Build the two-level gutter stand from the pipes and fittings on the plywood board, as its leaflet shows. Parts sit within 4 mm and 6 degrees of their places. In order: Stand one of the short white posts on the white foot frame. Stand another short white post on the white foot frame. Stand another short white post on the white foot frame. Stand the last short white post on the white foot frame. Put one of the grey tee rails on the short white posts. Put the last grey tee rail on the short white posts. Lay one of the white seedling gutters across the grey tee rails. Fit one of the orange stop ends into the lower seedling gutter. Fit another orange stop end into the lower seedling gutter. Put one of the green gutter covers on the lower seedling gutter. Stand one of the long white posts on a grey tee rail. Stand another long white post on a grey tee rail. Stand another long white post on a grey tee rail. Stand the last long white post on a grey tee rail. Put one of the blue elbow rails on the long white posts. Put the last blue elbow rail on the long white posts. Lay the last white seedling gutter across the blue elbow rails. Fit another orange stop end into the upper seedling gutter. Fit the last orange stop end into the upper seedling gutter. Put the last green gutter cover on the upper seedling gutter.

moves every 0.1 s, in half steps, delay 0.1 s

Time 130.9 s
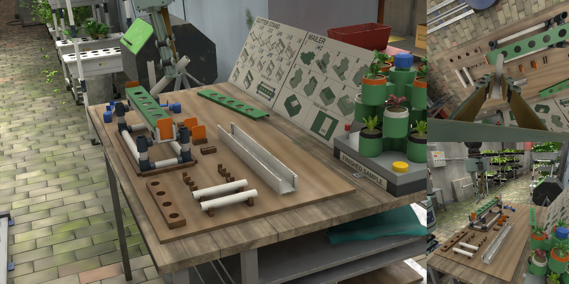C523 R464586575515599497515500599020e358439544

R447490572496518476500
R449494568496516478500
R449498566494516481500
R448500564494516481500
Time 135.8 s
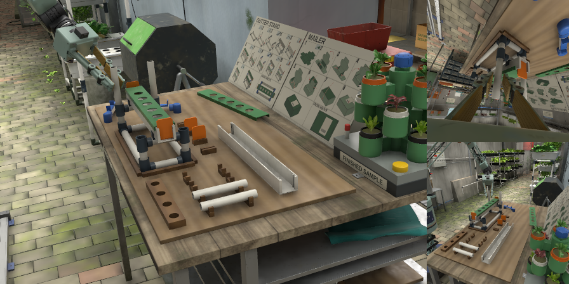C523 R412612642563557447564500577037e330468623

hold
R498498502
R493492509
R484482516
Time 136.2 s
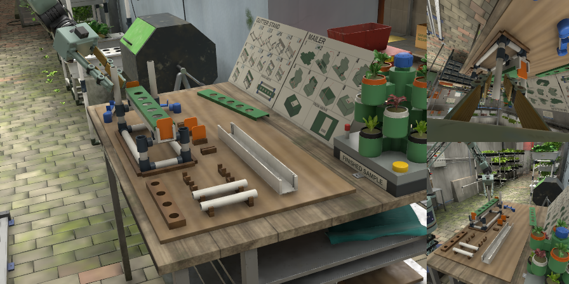C523 R411612642563558447564500577037e330468623

R470472525
R465460528
R472440521502500502500
R487422507502498504500
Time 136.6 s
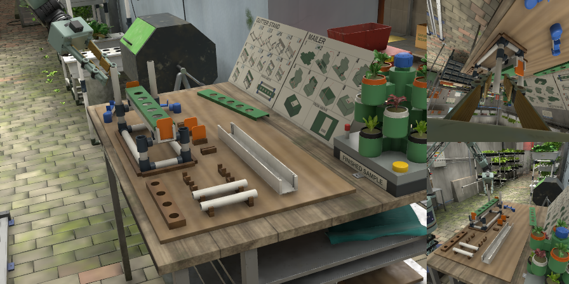C523 R406607647563558448564500577037e326465623

R505414487507494509500
R523420469512488515500
R546438441516484520500
R561462425517480524500
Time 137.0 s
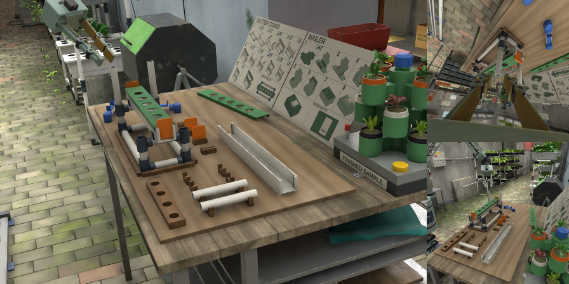C523 R406590645561564454560500580037e322452608

R568484418517480524500
R566498421515482525500
R565506425515482525500
R561512429512482523500
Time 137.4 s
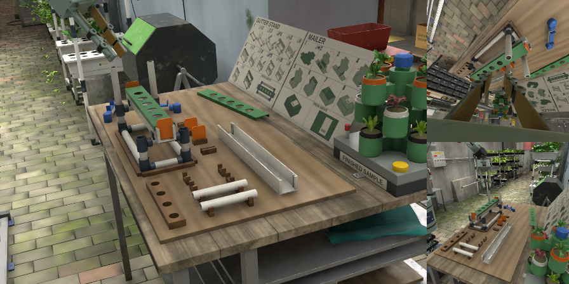C523 R420585629554579470548500588037e326438582

R557516430512484523500
R559520433510484523500
R561522431510482523500
R557524434508482523500
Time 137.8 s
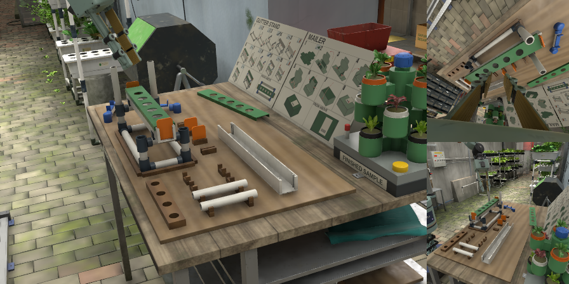C523 R433589614542589483537500593037e334435567

R557524434508484523500
R558528436506484523500
R555528434506482523500
R555530434504482524500
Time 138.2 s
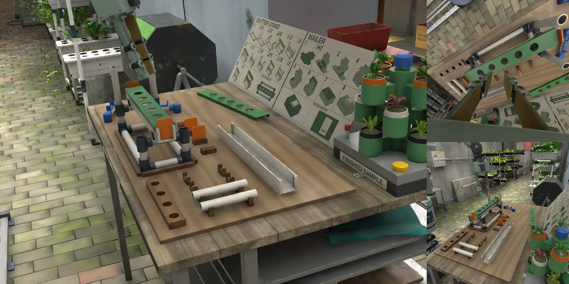C523 R445594600526596493525500597037e347437557

R561534429505482526500
R566538423503480528500
R570542418503478528500
R568542420501478528500
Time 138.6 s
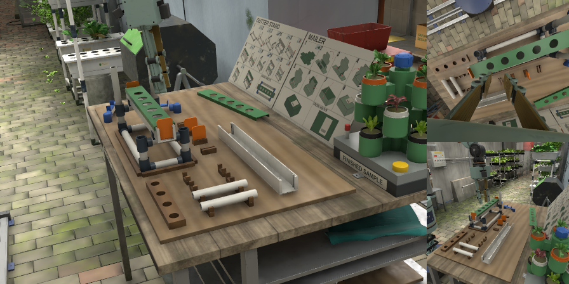C523 R458601585507600499511500599037e366445550

R568544420499480530500
R566546423499480530500
R565546425497480528500
R561544425497480526500
